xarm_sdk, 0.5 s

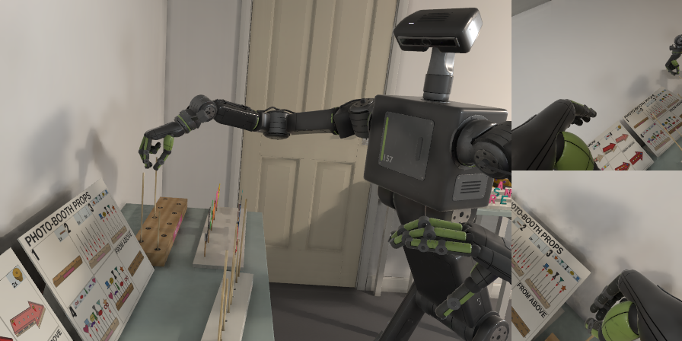R 627 -412 1056, 25 9 -96, 96 -12 24, 5, tips 15 34 124, 16 58 127, 4 50 122, -10 40 66, -22 38 59. L 446 422 1107, 55 -56 -62, -43 44 -79, 96, tips 15 12 123, 21 -106 124, 4 -106 125, -13 -107 122, -28 -104 102. Base. Camera 902 817 1371, -43 -87 -24, -90 42 8
right.set_servo_cartesian([626.7, -412.3, 1056.5, 166.0, -6.6, 84.3])
right.set_gripper_position(44)
right.move_thumb(14.8, 34.3, 124.3)
right.move_index(16.3, 58.1, 126.5)
right.move_middle(3.8, 50.4, 121.6)
right.move_ring(-9.8, 40.1, 66.5)
right.move_little(-21.6, 38.5, 59.5)
left.set_servo_cartesian([446.0, 422.3, 1107.1, -128.2, -0.2, -135.5])
left.set_gripper_position(850)
left.move_thumb(15.0, 12.0, 123.1)
left.move_index(21.1, -105.7, 124.2)
left.move_middle(4.0, -106.2, 125.3)
left.move_ring(-12.5, -106.9, 121.5)
left.move_little(-28.1, -104.4, 102.2)
base.move(0.0, 0.0, 0.0)

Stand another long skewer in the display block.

right.set_servo_cartesian([596.3, -296.8, 1065.9, 166.5, -6.3, 88.3])
right.set_gripper_position(42)
right.move_thumb(14.3, 33.7, 124.3)
right.move_index(16.3, 58.6, 126.6)
right.move_middle(3.9, 50.5, 121.6)
right.move_ring(-9.8, 40.2, 66.9)
right.move_little(-21.4, 38.4, 59.4)
left.set_servo_cartesian([446.2, 422.5, 1107.0, -128.1, -0.3, -135.5])
base.move(-0.1, -0.1, 0.0)
